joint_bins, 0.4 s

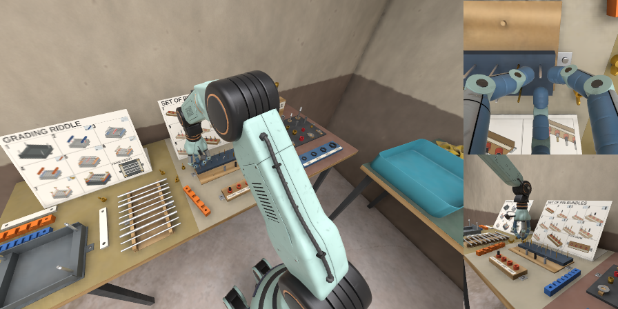R joints 5 31 86 1 54 -55, 538 -42 65, 0 0 -100, 64 76 0, 18, tips 0 -17 147, 15 8 147, -14 8 147. Torso joints 237. Base. Camera 39 160 638, 56 -44 -71, -62 -79 0

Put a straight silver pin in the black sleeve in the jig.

128 131 128 128 124 128 31 128 128 128 128 128 128 128 128 128 128 128 128 128
